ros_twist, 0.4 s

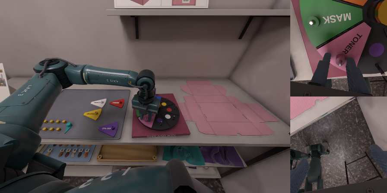R 353 -398 1052, 0 0 -100, 0 -100 0, 110. L 394 100 918, 0 0 -100, -4 -100 0, 29. Base. Head 16 40. Camera 111 23 1300, 74 21 -64, 27 -96 0

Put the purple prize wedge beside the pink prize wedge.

right_twist: {linear: {x: 0.000, y: 0.000, z: 0.000}, angular: {x: 0.00, y: 0.00, z: 0.00}}
right_gripper: {position: 0.110}
left_twist: {linear: {x: -0.049, y: 0.113, z: 0.081}, angular: {x: 0.00, y: 0.00, z: 0.77}}
left_gripper: {position: 0.029}
cmd_vel: {linear: {x: 0.000, y: 0.000}, angular: {z: 0.000}}
head: {pan: 0.00, tilt: 0.00}
